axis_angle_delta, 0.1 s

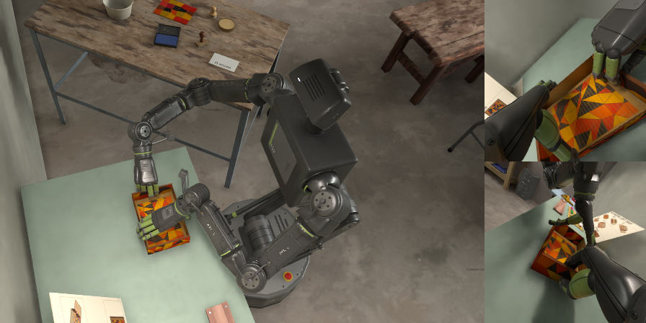R 488 -111 24, 2 24 -97, 5 97 24, 2, tips 15 42 122, 24 57 125, 6 60 124, -10 43 55, -22 42 51. L 476 28 33, -4 0 -100, -100 2 4, 96, tips 15 36 106, 21 -130 107, 4 -130 108, -13 -131 105, -31 -125 84. Base. Camera 601 602 1371, -29 -47 -83, -94 32 15

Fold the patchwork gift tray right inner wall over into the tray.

right position: -0.2 0.2 -1.7; rotation: -0.48 0.86 0.16 1.2; gripper: 0.1; thumb: 0.1 -0.2 0.1; index: -0.1 -0.2 0.0; middle: 0.0 -0.1 -0.1; ring: 0.0 0.0 0.1; little: 0.1 0.0 0.1
left position: -0.1 0.0 -1.1; rotation: 0.37 -0.89 -0.28 1.1; thumb: 0.2 -1.1 0.8; index: 0.1 0.8 0.6; middle: 0.0 0.0 0.1; ring: 0.0 0.0 0.0; little: 0.0 0.0 0.0
base: 0.0 0.0 0.0
